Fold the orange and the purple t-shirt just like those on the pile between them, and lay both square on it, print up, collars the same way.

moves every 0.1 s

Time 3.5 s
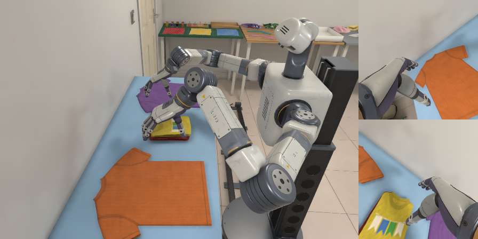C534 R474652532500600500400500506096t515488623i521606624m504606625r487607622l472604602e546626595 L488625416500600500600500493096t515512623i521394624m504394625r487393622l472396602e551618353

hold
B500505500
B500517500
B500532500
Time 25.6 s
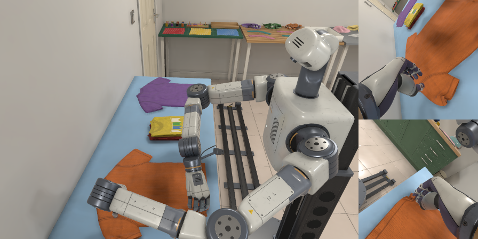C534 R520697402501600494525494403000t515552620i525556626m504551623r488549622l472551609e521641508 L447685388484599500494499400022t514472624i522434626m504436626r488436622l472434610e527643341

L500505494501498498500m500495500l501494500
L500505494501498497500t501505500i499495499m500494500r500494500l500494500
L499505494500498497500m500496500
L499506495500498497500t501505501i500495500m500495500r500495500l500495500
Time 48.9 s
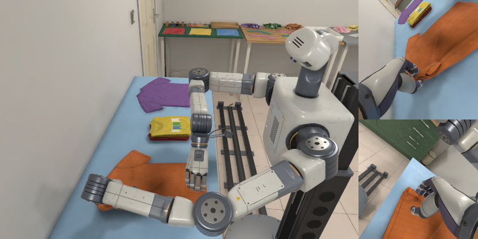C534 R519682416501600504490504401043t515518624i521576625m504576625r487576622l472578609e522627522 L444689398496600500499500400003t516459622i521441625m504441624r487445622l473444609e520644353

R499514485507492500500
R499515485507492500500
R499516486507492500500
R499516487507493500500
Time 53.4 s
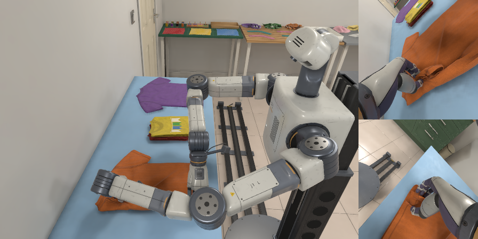C534 R521698418500597524502524403043t515518624i521576625m504576625r487576622l472578609e520631511 L445699413496600500499500400004t516460622i521441625m504441624r487444622l473442609e519648361

R500496498499500500500 L500499501t499512502i500494501m500493501r500490500l500493500
R499495498 L500499502t499515502i500490501m500492501r500491500l500491500
R499494499498500500500 L500499502t500508500i500495500m500495500
R500493500498500500500 L500498502t500507500i500494500m500495500r500494500l500493500
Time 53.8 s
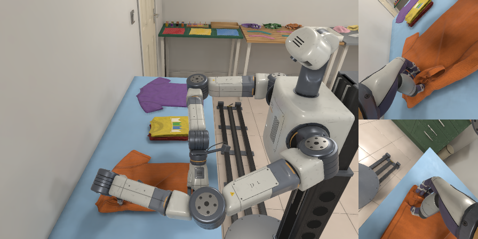C534 R520696417500597522502522403043t515518624i521576625m504576625r487576622l472578609e520630511 L445699414496600500499500400027t515474625i521432625m504432625r487433622l472431609e519648362

R500492501498500500500 L500497501
R500491501497500500500 L500495501t500505500i500495500m500495500r500494500l500494500
R500490501496501500500 L500492500t500504500i500496500m500496500
R499489502495502500500 L500490501
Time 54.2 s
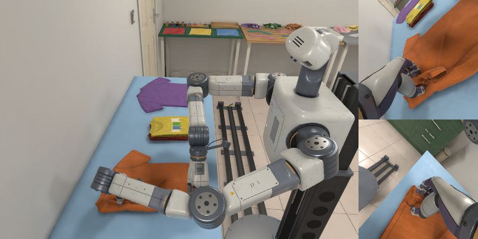C534 R520693418500598518501518402043t515518624i521576625m504576625r487576622l472578609e520630514 L445697414496600500499500400037t515479624i521427625m504427625r487426622l472424609e518647361

R499488503494502500500e502495512 L500489501
R499487504493503500500 L501488502
R499487504493503500500 L503486502
R500487504494503500500 L504484502e501491493
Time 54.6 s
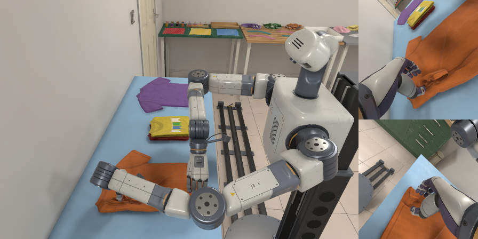C534 R520688419500600509498509400043t515518624i521576625m504576625r487576622l472578609e521628520 L445692415496600500499500400039t515480624i521426626m504426625r487425622l472424609e518646360

R500488504494503500500 L506484502
R499489504494503500500 L507483502
R499491504495502500500 L507483503
R500495502497501500500 L504489502
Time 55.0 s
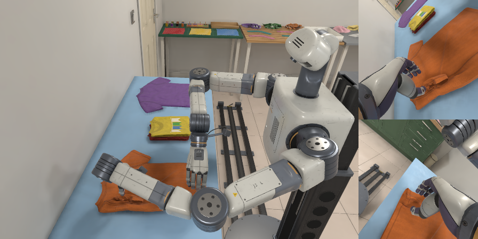C534 R520683420500600501494501400043t515518624i521576625m504576625r487576622l472578609e523628526 L448685416496600500499500400039t515480624i521426626m504426625r487425622l472424609e519643357

R500498501 L502496500
hold
hold
hold
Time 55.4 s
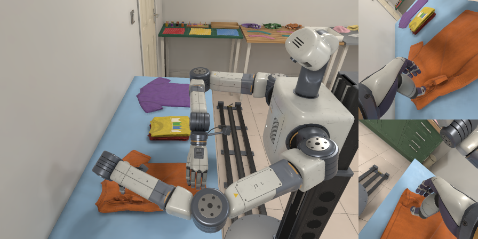C534 R520682420500600500494500400043t515518624i521576625m504576625r487576622l472578609e523628526 L449684415496600500499500400039t515480624i521426626m504426625r487425622l472424609e519643356

L502502497504500500500t500498500i500502500m500502500r500502500l500502500
L504504494507500500500i500501500m500501500r500504500l500504500
L506506490509500500500t501494499i500503499m500501499
L507507489510500500500t500496500i500505500m500504500r500504500l501504500
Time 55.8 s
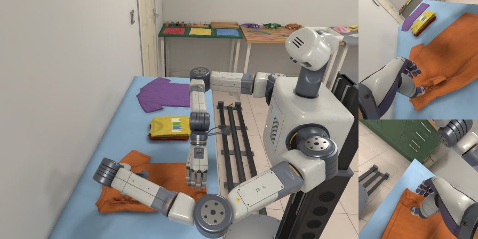C534 R520683420500600500494500400043t515518624i521576625m504576625r487576622l472578609e523628526 L450685414496600508499508400035t515478624i521428625m504427625r487429622l472427609e521646352

L507509490511500500500t500496500i500502500m500502500
L507510491511500500500t500491498i500505499m500503499
L506511492510500500500t500498500i500502500m500501500
L505511494509500500500t500494499i500504500m500502500
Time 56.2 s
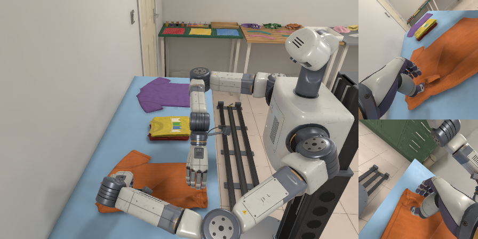C534 R520683420500600500494500400043t515518624i521576625m504576625r487576622l472578609e523628526 L453689410496597523499523403024t515470623i521433625m504431625r487431622l473429609e526652347

L504512497507500499500t500502501i500499501m500500501
L502511498506500499500t500504501m500501500
L501510499505500500500
L502510500504500500500
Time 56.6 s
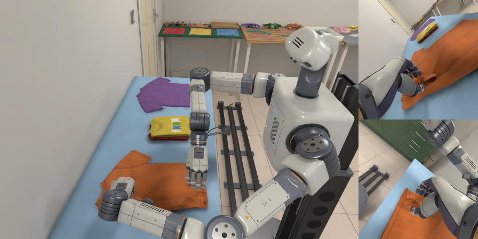C534 R520683420500600500494500400043t515518624i521576625m504576625r487576622l472578609e523628526 L454693410497595532499532405027t515474624i521432626m504432625r487431622l473429609e528657347

L501509500
L500507500501500500500
L500505500
hold
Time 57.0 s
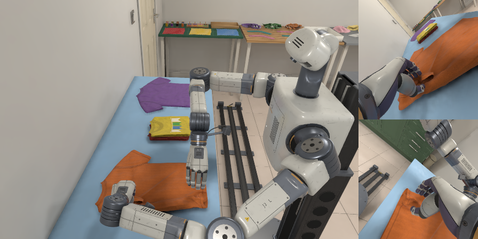C534 R520683420500600500494500400043t515518624i521576625m504576625r487576622l472578609e523628526 L454696410497594534499534406027t515474624i521432626m504432625r487431622l473429609e529658347

hold
hold
hold
L500501502497500500500
L500502504493500500500
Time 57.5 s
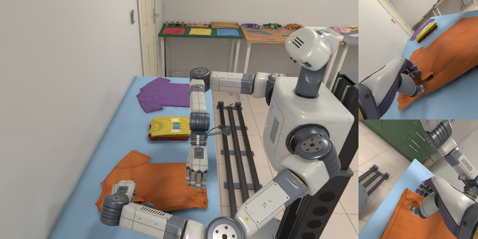C534 R520683420500600500494500400043t515518624i521576625m504576625r487576622l472578609e523628526 L454697410497595531499531405027t515474624i521432626m504432625r487431622l473429609e529658347

L500502506491500500500
L500503506491500500500e495491501
L500503506491500500500
L500503505491500500500
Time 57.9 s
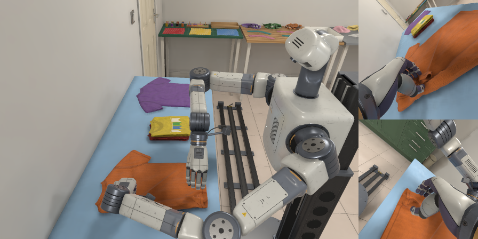C534 R520683420500600500494500400043t515518624i521576625m504576625r487576622l472578609e523628526 L454698412497598519499519402027t515474624i521432626m504432625r487431622l473429609e527655348

L500503505491500500500
L500503505491500500500
hold
hold
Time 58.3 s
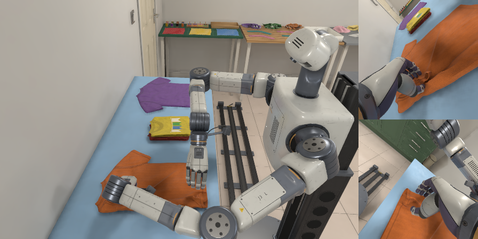C534 R520683420500600500494500400043t515518624i521576625m504576625r487576622l472578609e523628526 L454699413497600509499509400028t515474624i521432626m504432625r487431622l473429609e525653350

hold
Lt500499500i500501500r500504500l500504500
L500501499t500494499i500504499m500501500r500506500l500506500
L500500498t501489498i500506499m500502500
